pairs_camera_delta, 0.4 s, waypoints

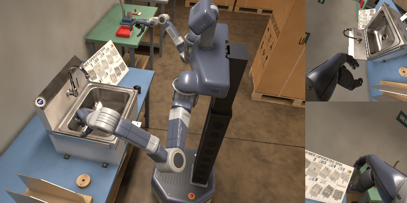R -129 -502 1653, -55 61 57, -75 -66 -1, 50, tips 15 14 125, 24 79 126, 6 79 125, -10 40 67, -22 39 60. L -280 111 906, -58 63 51, 25 74 -62, 37, tips 15 -21 124, 24 -73 125, 6 -73 125, -10 -41 66, -22 -39 60. Base. Camera 1927, 2 -72 -69

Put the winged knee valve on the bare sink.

R: position x=-4 y=-6 z=-1 rotation rx=-4.1 ry=+3.1 rz=+2.7 thumb thumb_x=+0 thumb_y=+0 thumb_z=+0 index index_x=+0 index_y=+0 index_z=+0 middle middle_x=+0 middle_y=-1 middle_z=+0 ring ring_x=+0 ring_y=+0 ring_z=+0 little little_x=+0 little_y=+0 little_z=+0 | L: position x=+1 y=+6 z=-3 rotation rx=-0.2 ry=-0.7 rz=-0.3 grip=-1 thumb thumb_x=+0 thumb_y=+1 thumb_z=+0 index index_x=+1 index_y=+0 index_z=+0 middle middle_x=+0 middle_y=+0 middle_z=+0 ring ring_x=+0 ring_y=+0 ring_z=+0 little little_x=+0 little_y=+0 little_z=+0 | base forward=+0 left=+0 turn_left=+0.0
